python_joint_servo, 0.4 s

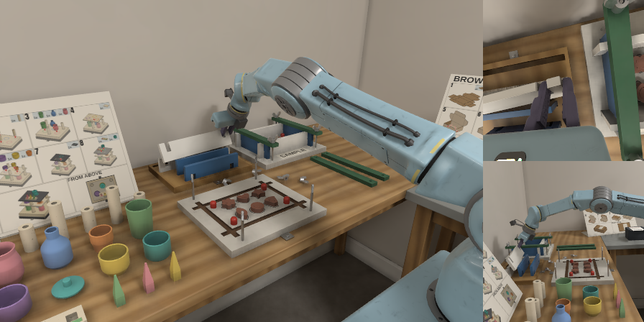R joints -8 71 -42 45 45 51 136, 868 -63 902, 56 0 -83, 1 -100 0, 19. Torso joints 497. Camera -42 525 1251, 75 -53 -39, -58 -82 -1
arm.servo_j([-0.140, 1.234, -0.735, 0.779, 0.777, 0.898, 2.368])
arm.gripper.move(0.019)
torso.move(0.497)

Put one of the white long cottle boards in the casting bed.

arm.servo_j([-0.136, 1.243, -0.729, 0.775, 0.785, 0.885, 2.367])
